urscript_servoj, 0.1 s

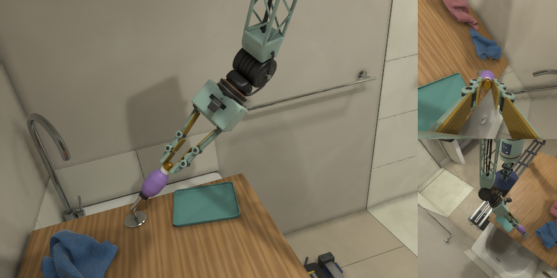R joints -19 59 94 84 46 170, 822 526 163, 0 76 -65, 69 47 55, 25. Torso joints 239. Base. Camera 46 563 638, 86 -16 -48, -26 -96 -14
servoj([-0.3273, 1.0352, 1.6366, 1.4735, 0.8110, 2.9597])
rq_move(218)
set_torso([0.239])
set_base([0.000, 0.000, 0.0000])

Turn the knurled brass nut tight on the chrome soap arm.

servoj([-0.3247, 1.0351, 1.6415, 1.4847, 0.8167, 2.9444])
rq_move(203)
set_base([0.000, 0.000, -0.0001])
